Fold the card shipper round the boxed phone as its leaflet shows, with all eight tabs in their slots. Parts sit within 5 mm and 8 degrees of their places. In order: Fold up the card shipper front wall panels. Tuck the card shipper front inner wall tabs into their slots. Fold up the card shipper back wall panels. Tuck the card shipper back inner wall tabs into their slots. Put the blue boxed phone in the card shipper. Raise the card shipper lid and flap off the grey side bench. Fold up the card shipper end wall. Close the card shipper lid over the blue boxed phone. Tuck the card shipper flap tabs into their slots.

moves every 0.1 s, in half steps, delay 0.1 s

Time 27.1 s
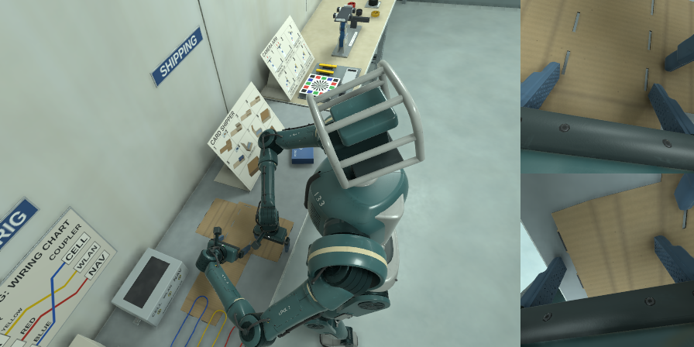C550 R475793400499600500408499538110e480725474 L438792404529571565591500459110e467739311

R476500518
R487494509503500505500
R487484507
R486474506
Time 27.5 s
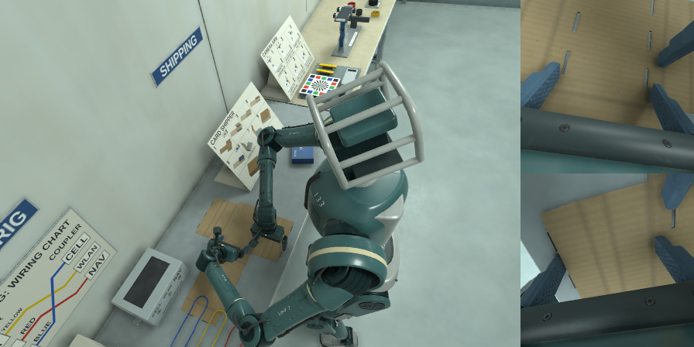C550 R473793402497600501408497539110e480724475 L438792404529571565591500460110e467739311

R484470505 L504524499
R481472507
R484480505
R498496499
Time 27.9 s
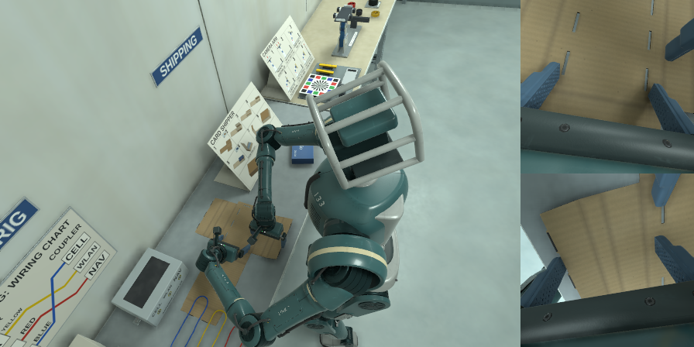C550 R472788402497600501408497538110e479721475 L438792405528571565591500460110e467739311

R514516494
R517534493
R505540497
R490528505
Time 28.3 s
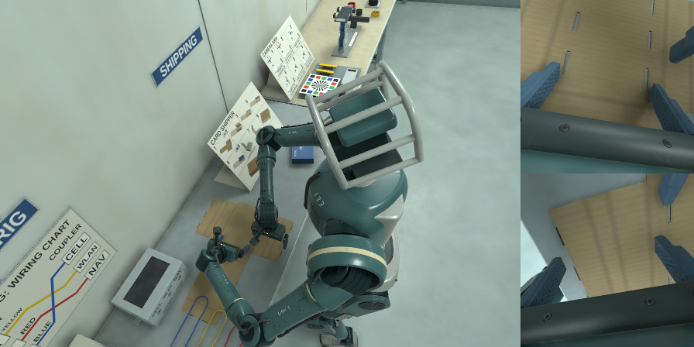C550 R474790401495600502408495539110e479723474 L438792405528571565591500460110e467739311

R483512507
R482504509
R485502508
R490494505
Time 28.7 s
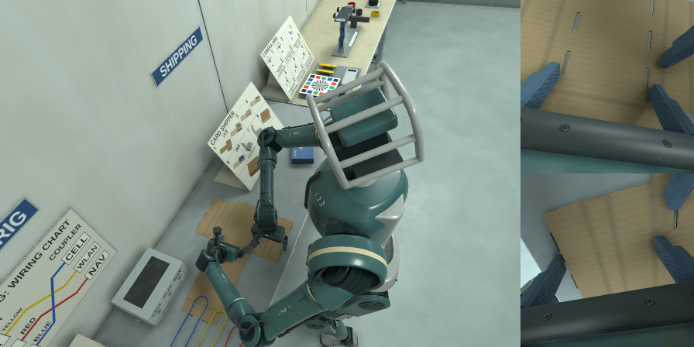C550 R473793402496600501408496538110e480724475 L438792405528571565591500460110e467739311

R490486505
R486474506
R483464507
R476458511
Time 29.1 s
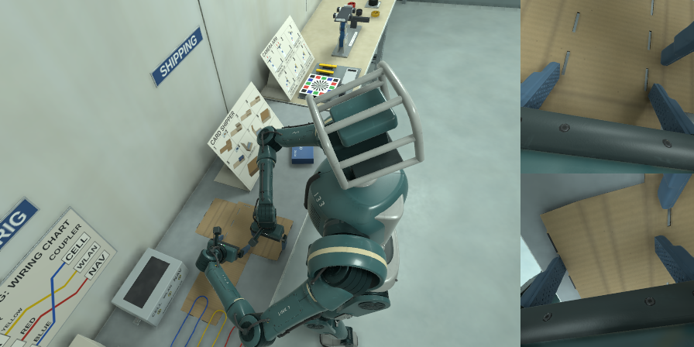C550 R472790402496600501408496538110e480723475 L438792405528571565592500460110e467739311

R469460513
R466464515
R466472515
R483482507
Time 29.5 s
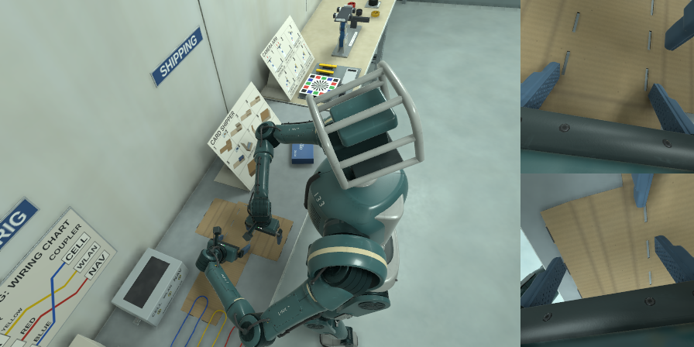C550 R468782404496600502408495539110e479718477 L438792405528571565592500460110e467739311

hold
hold
hold
R527522487e499510489
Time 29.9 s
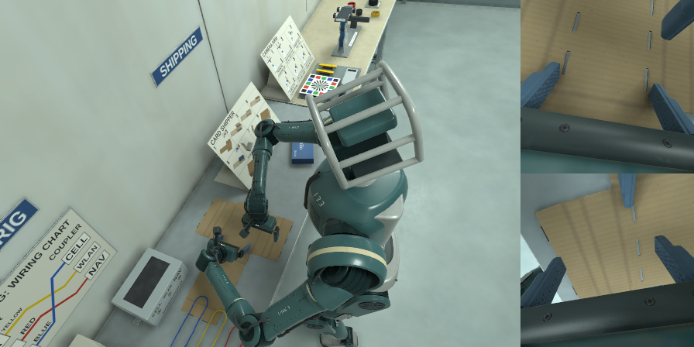C550 R466780405495600502408495539110e478717478 L438792405528571565592500460110e467739311

R551544478e502528480
R546558481e506534481
R519556491
R504544499
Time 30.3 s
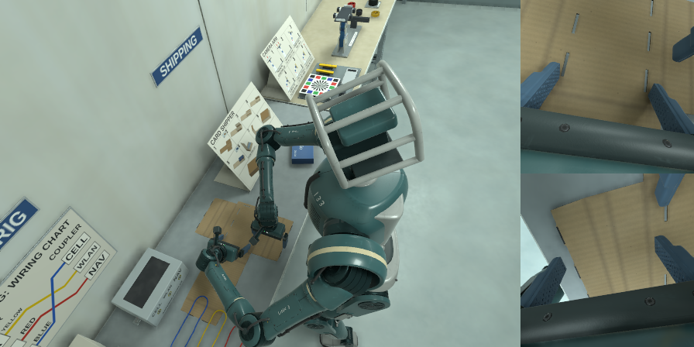C550 R474789401495600502408495539110e479721475 L438792405529571565591500459110e467739311

R499530502
R497516501
hold
hold
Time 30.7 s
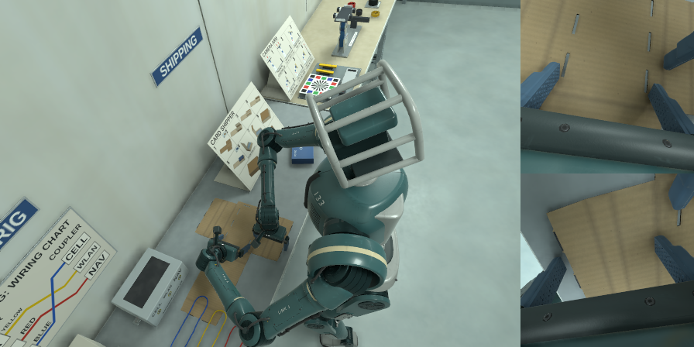C550 R474793401496600501408496539110e480724474 L438792405529570565591500459110e467739312

hold
R487506509501500503500
R479504512
R477502514
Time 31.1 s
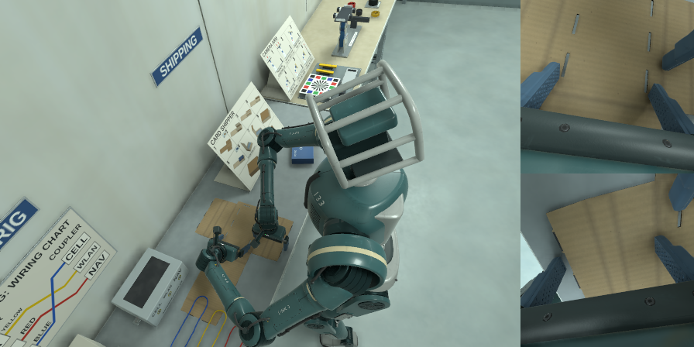C550 R474793401497600501408497538110e480724474 L438792405529570565591500459110e467739312

R485500508
R487492507
R487484507
R484472505
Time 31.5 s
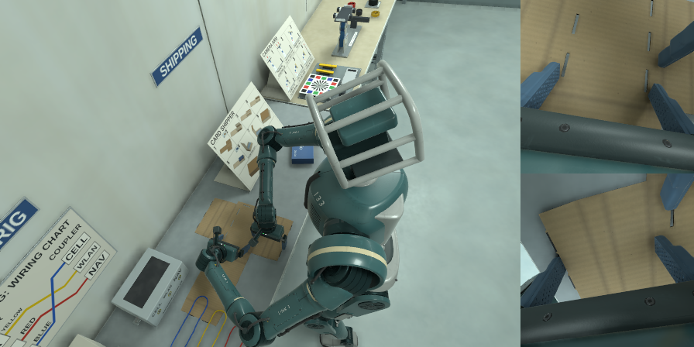C550 R473792402497600501408497538110e480723475 L438792405529570565591500460110e467739312

R481464507
R474460511
R469460513
R464464514
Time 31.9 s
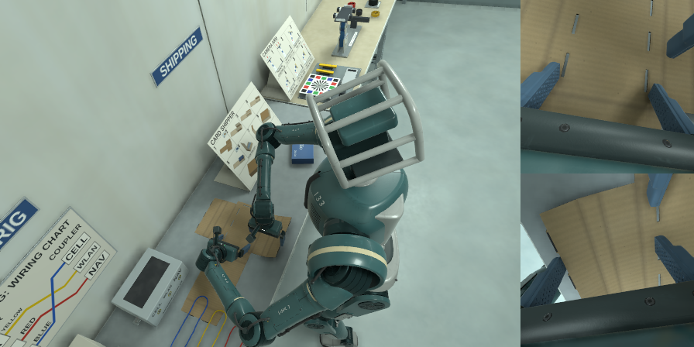C550 R471785403497600501407497538110e479720476 L438792405529570565591500460110e467739312

R464472514
R472484510
hold
hold
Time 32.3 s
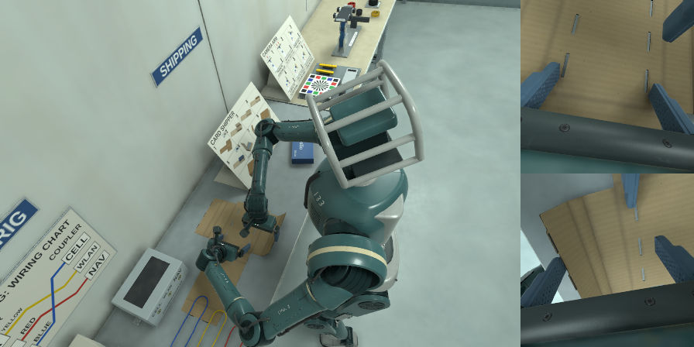C550 R466780405497600501408496538110e478716478 L438792405529570565591500459110e467739312

hold
R514506496501500503500
R531514489501498503500
R538530487
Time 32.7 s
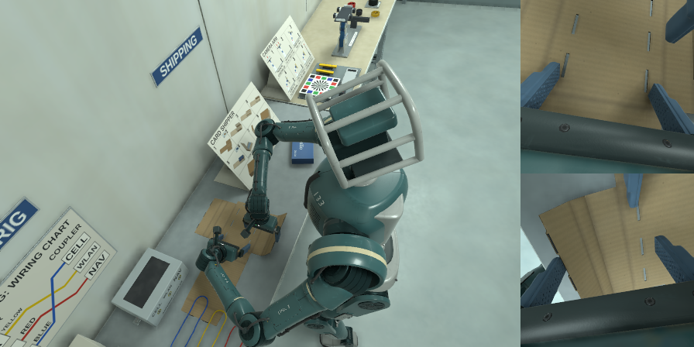C550 R468781404496600502408495538110e478716478 L438792405529570565591500459110e467739312

R531544487
R514554494e505524489
R500550500e504516495
R486524506
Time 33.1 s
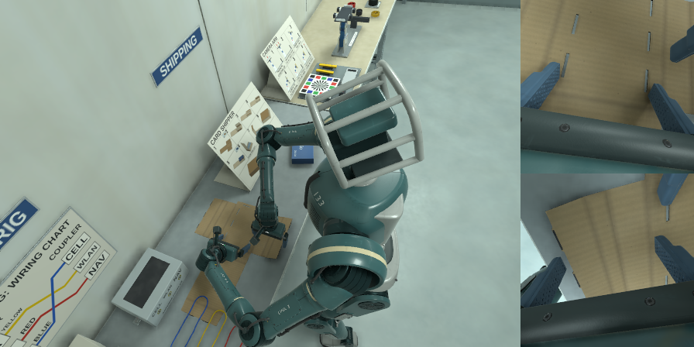C550 R473790402495600502407495538110e479721475 L438792405529570565591500459110e467739312

R479496508
R472472510
R467460513
R459464517
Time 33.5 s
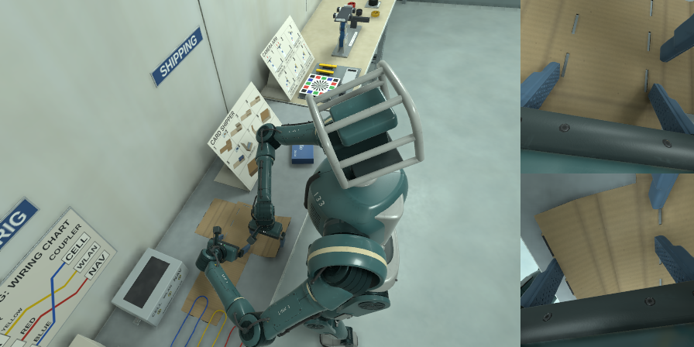C550 R470788403496600502407496537110e479721476 L438792405529570565591500460110e467739312

R459482517
R466510515
R474532511
R478544510
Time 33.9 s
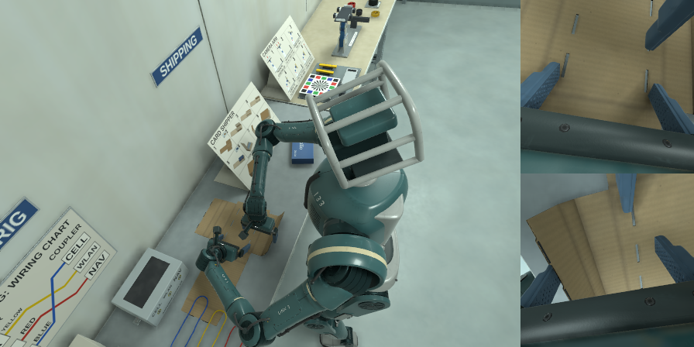C550 R464786406496600502407496537110e479717478 L438792405529570565591500459110e467739312

R476540509
R474528511
R471516512
R471508512
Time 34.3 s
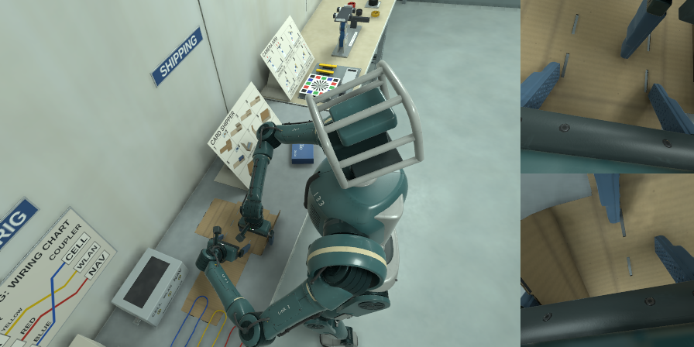C550 R460792408495600502407495537110e480720478 L438792405529570565591500459110e467739312

R474504511
R479492508
R481482509
R481476507
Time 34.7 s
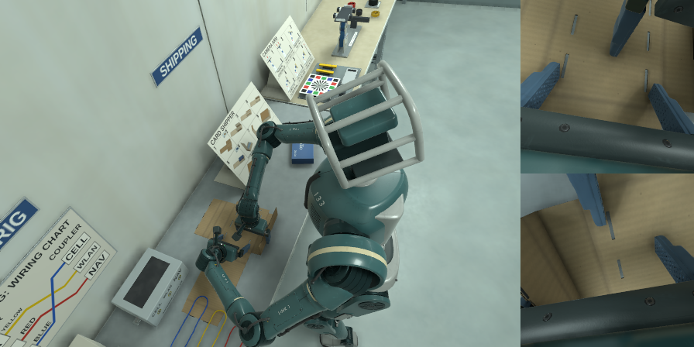C550 R457792409497600502407496537110e480720478 L438792405529570565592500460110e467739312

R479476506
R479478508
R477480507501502503490
R476488509
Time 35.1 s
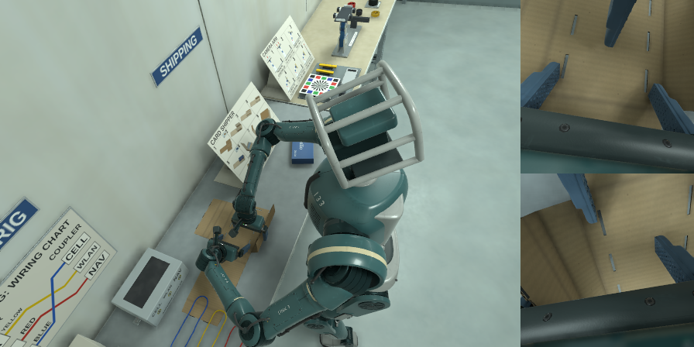C550 R454787410496600502407496537110e479716479 L438792405529570565591500460110e467739312

R472494510499502502472
R471500514
R473496513501502503487
R488466505e492472504
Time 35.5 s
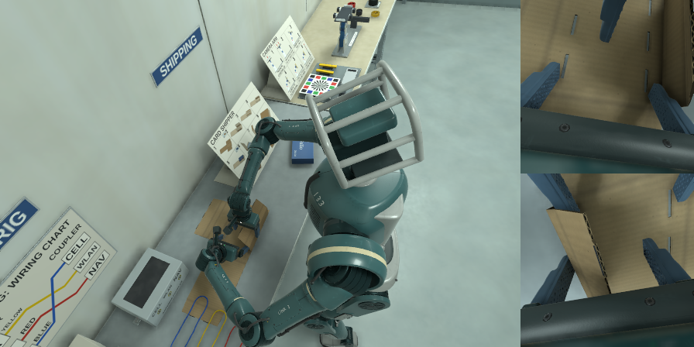C550 R450786412496600501407496537081e479716479 L438792405529570565591500460110e467739312

R503430499501500503491
R518410491
R536418484500500500492
R563446473
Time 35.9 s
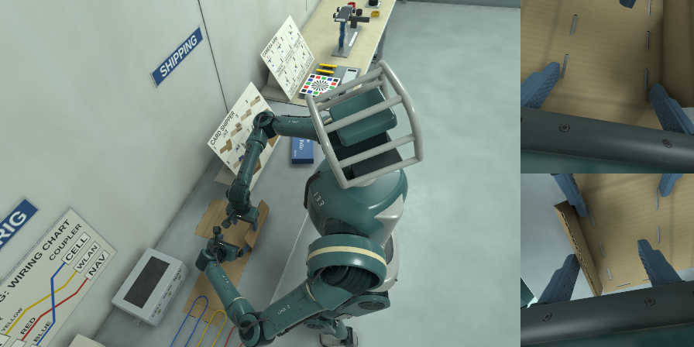C550 R452772411495600502407494537068e478709481 L438792405529570565591500460110e467739312

R580476466
R560494475
hold
hold
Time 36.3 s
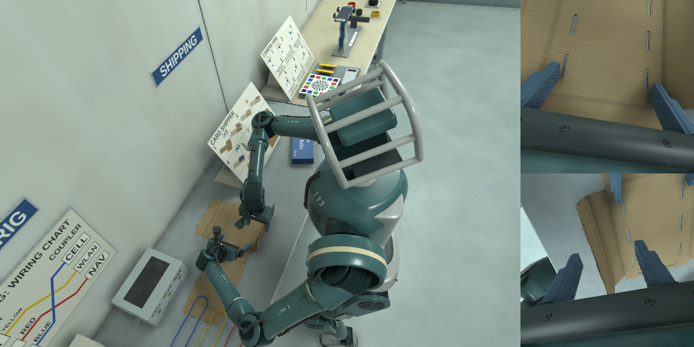C550 R464766406494600502407494537065e476708479 L438792405529570565592500460110e467739312

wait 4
R498502499
hold
hold
hold
R521502492500500500497
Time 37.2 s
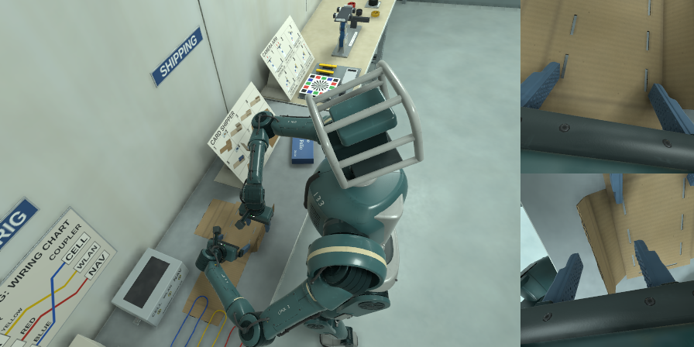C550 R464767406495600502407495537065e476708479 L438792405529570565591500460110e467739312

R543502484500498500500
R555502479500496500496
R550506480
R526526489501498503504
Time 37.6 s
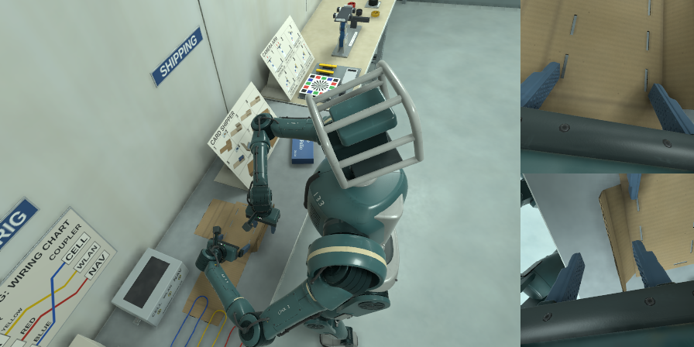C550 R472767403495600502407494536060e476709477 L438792405529570565591500460110e467739312

R498544499502500507512e500514492
R469546511503500509500
R452534519505500512510
R445528523507500513500
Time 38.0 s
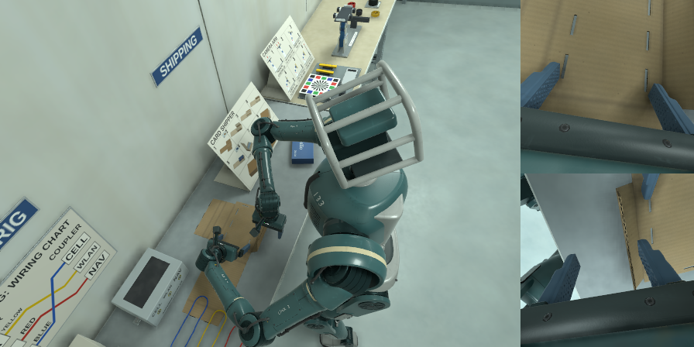C550 R473774402490599503407490536072e476712475 L438792405529570565591500460110e467739312

R450526520506500514504
R455528517504500514500
R460530515505500512500
R467528513
